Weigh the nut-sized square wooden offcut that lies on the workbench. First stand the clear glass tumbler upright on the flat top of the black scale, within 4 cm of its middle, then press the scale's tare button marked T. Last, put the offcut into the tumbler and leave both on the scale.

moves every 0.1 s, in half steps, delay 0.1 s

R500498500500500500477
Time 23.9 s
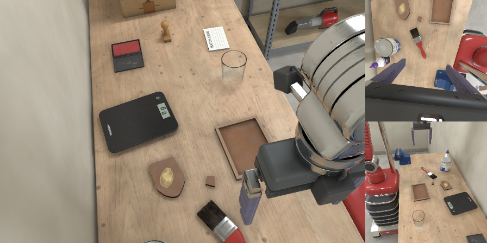C554 R531617291501600500598499521128

R499502512
R500506532500498500500
R499510560502494500500
R497516584504490502500
R498520600504488502500
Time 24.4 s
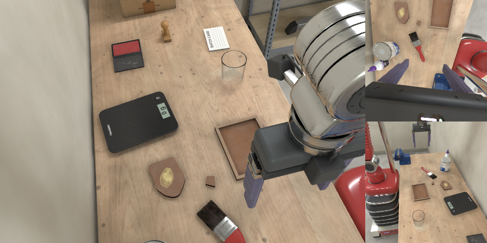C554 R531619300501600501597499524105

R498520606504486502500
R496522606504486502500
R498522606506486502500
R498522606506486502500
R498522606506486500500
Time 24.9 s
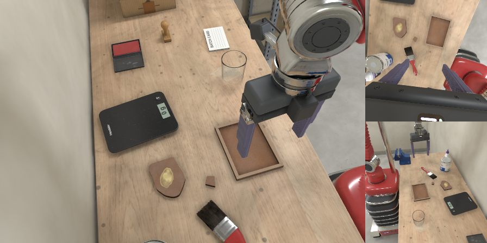C554 R531626330498600503593500537105

R496522606506488502500
R496522606506488502500
R496522606506486502500
R496522606506486500500
R498520606506486500500
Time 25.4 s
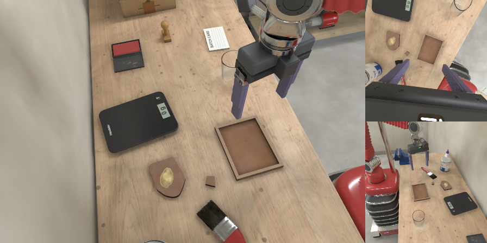C554 R530632356496600505588501547105

R496522608506486502500
R496522606506486502500
R496522606506488502500
R496522606506488502500
R496524606504486502500
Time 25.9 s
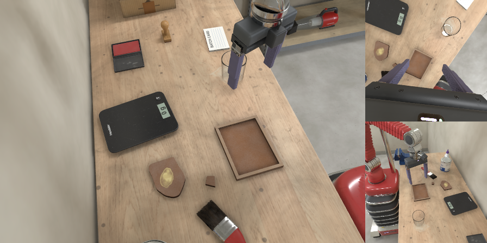C554 R530639384494600508582500558105

R494528604504486502500
R494532604506486502500
R494538600506486502500
R495542598506488502500
R493550592506488500500
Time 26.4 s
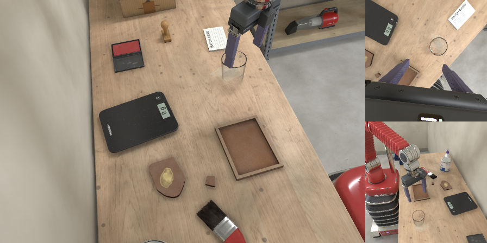C554 R529649414491599509573500569105

R491558582504490500500
R491558562504492502500
R494548536
R495530514
hold
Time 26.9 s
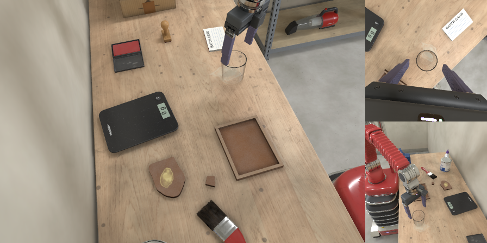C554 R527663428490599511568499573105

hold
hold
hold
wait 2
R500496498
hold
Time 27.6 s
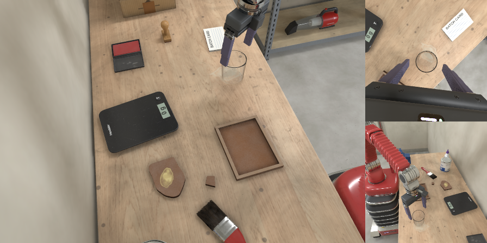C554 R527663428489599511569499573105

hold
R500502500
R498518504
R496540506498500498500
R494560508
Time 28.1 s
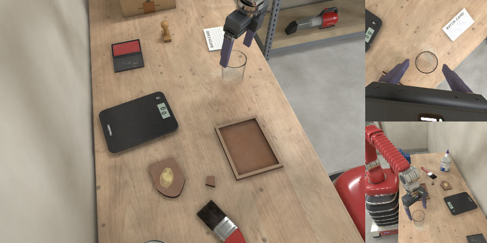C554 R527667428490599511569499573105

R491568510498500500500
R491558510
R494540508
R498518502
R500504500
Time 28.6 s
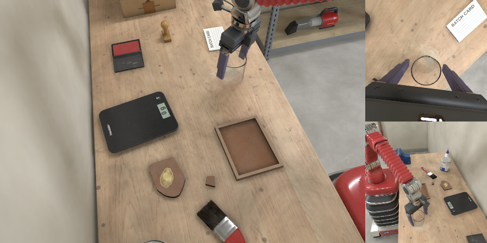C554 R525680430490599510569500573105

hold
R500498500500500500470
hold
hold
hold
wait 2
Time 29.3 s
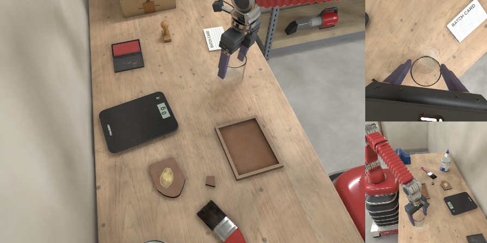C554 R525680430490599510569500573088

hold
hold
hold
R500498498500500500495
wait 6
R500476500
R498456498
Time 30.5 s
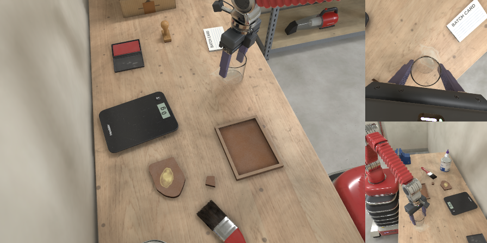C554 R525679430490599509569500573079

R483434489500496500500
R465430476500492500500
R442444461500488500500
R423466450500486500500
R413486443500486500500
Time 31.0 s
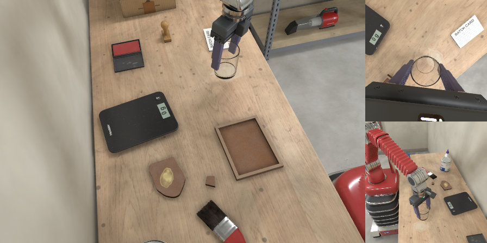C554 R513665423490599509563500578079

R411494441500486502500
R411496441500486502500
R411496443500484500500
R411496443500484500500
R413496443500486502500
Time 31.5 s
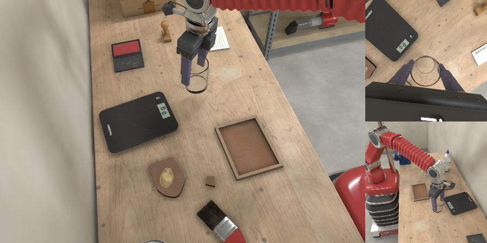C554 R490665408489599507551499586079

R413496441500486502500
R411496441500486502500
R411498441500484502500
R413500443500484500500
R421506448500486500500
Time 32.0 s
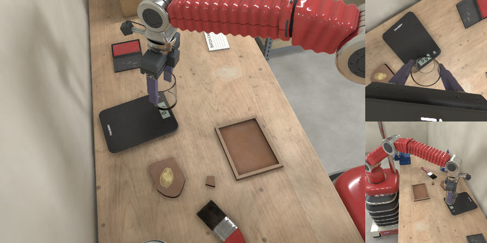C554 R468665394488599506540500592079

R428512454500488502500
R440518463500492502500
R454534471500494502500
R471540482
R486532491
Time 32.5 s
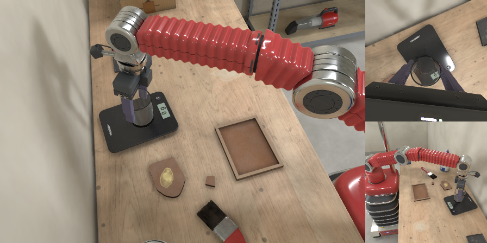C554 R452673384487599505532500595079

R496518496
hold
hold
R502498500500500498515
hold
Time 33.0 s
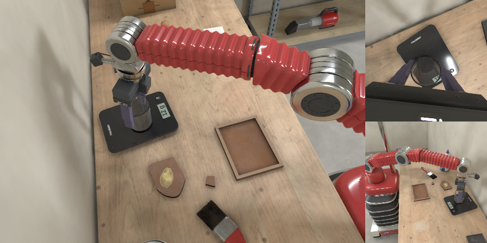C554 R451676383487599505532500595079

R500498500500500500500
hold
hold
hold
R500496500
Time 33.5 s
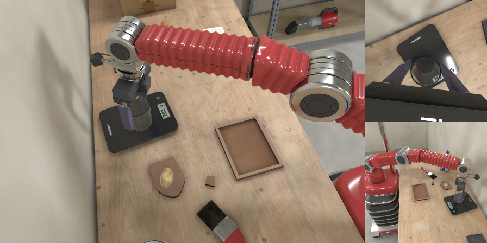C554 R451676383487599505532500595094

R502480498
R506460496
R510440497
R512436501500500500460
R515444519500502500460
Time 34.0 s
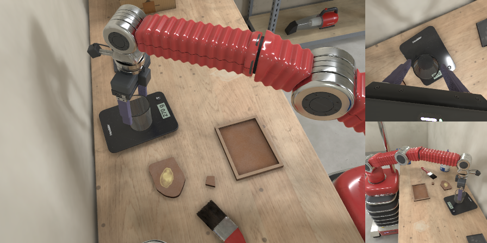C554 R453667383487599505532500595094

R520460539498504498460
R525480555498506498500
R529494564498506498500
R528498566500506498460
R528508566500506498460
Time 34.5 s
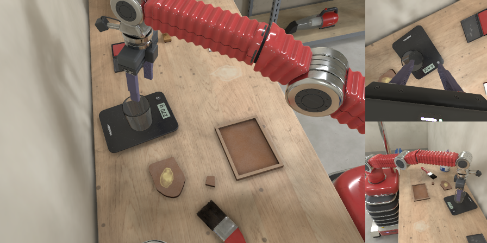C554 R459660396488599504536501593071

R521524555500506498460
R513540549500506498460
R502558534500506498460
R497564522500508498461
R498568508
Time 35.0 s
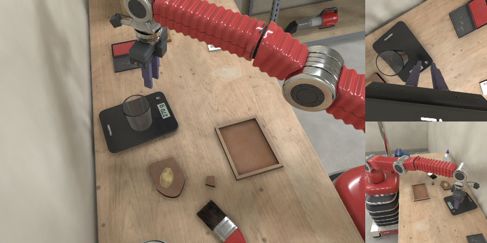C554 R462672408490599504542500591021

R500564502500504500500
R500548500
R498534500500502500500
R500522500
R500518498
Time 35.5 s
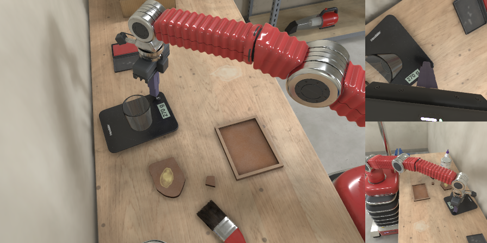C554 R462685409491599504544500590000

R500516498
R498516500
R500510500
hold
hold
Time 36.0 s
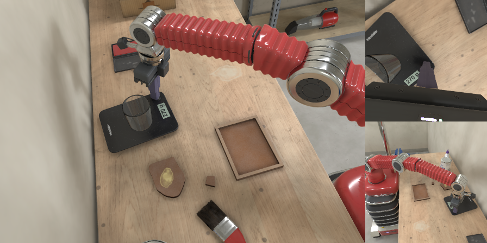C554 R462687409490599505544500590000

R500486498
R502464494500500500540
R513444477500498500540
R527440455498496498540
R536454436498494496540
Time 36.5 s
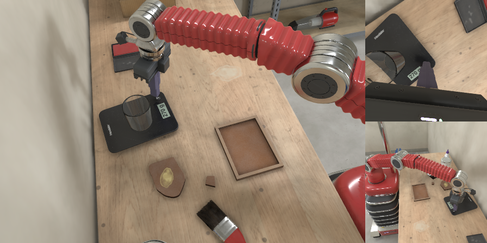C554 R464680406491599504544500590000

R544474426498494496540
R549486417498494496540
R553492411498494496532
R553498407498494496500
R553498407498494496500
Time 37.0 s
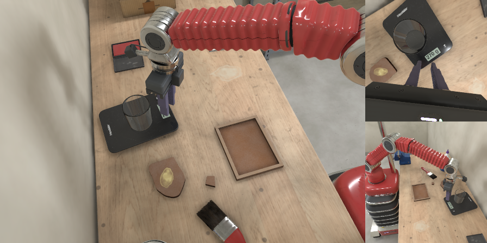C554 R477675382494600503538500593040

R553498407498494496500
R555498409498494494500
R555498409496494494500
R553498409496494496500
R553500407498494496500
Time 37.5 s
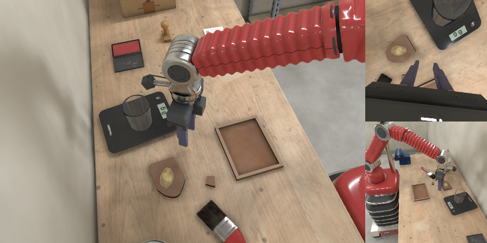C554 R492675357497600501533500594045

R553506407498494494500
R549522417
R542542428496496496500
R529550450496496496500
R513544475
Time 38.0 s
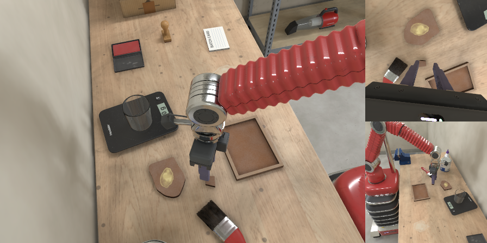C554 R503682338500600500529500596045

R505528490
hold
hold
hold
R500498500500526500500
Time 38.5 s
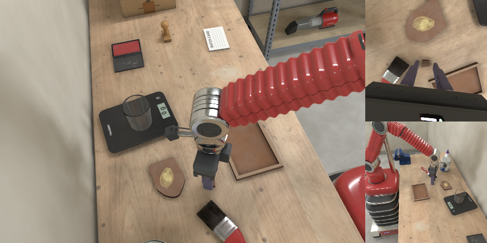C554 R504687336501600499529500596045

R500498500500554500500
R500498500500578500500
R500498500500590500500
R500498500500596500500
R500498500500596500500
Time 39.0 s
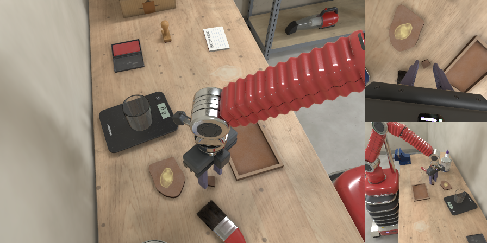C554 R504687336501600500584500555045

R500498500500588500500
R500498500500576500500
R500504498498552500500
R500512496
R498518498
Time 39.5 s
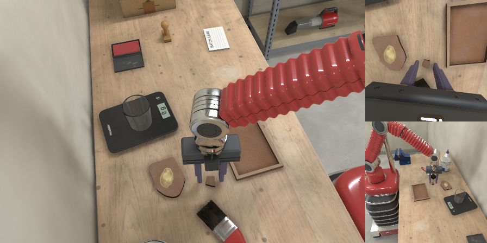C554 R504688336501600499600499502045

R496516498500500502500
R498510498
hold
hold
R500498500500500500477
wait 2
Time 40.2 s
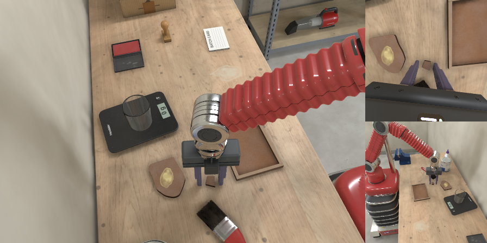C554 R503691335500600499600500501045

hold
hold
hold
hold
hold
R500476500
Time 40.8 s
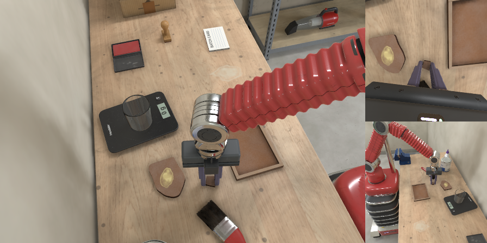C554 R503691335500600499600500501024

R498452502500496500500
R491432510502486500500
R481428519504474502500
R470432528504468502500
R462444536504464502500
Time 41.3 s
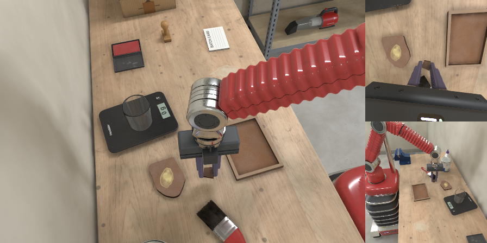C554 R500677338499600500599501514024

R456456542504464502500
R454462543506464502500
R451468547506464502500
R449470549506462502500
R447474549506462504500
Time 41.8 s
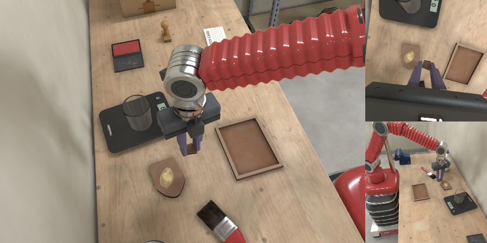C554 R488667350496600503588502547024

R447474549506464504500
R447474549506464504500
R447476549506464502500
R445478549506464502500
R445484549504464504500
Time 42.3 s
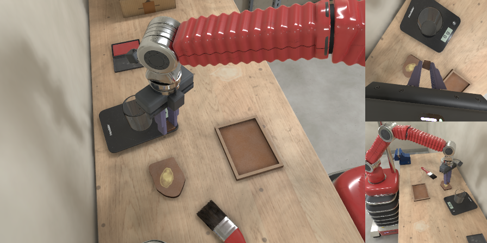C554 R474660363492600506568501574024

R445488551504464504500
R445492551506464504500
R443498551506464504500
R445502551506468504500
R454510541504478502500
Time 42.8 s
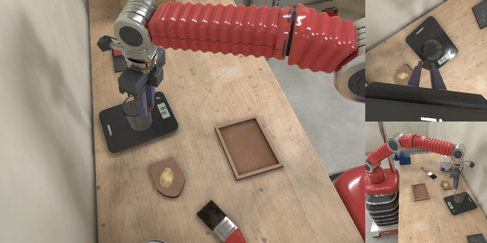C554 R460659377487599506539500592024

R464516530502490502500
R479514517
hold
hold
hold
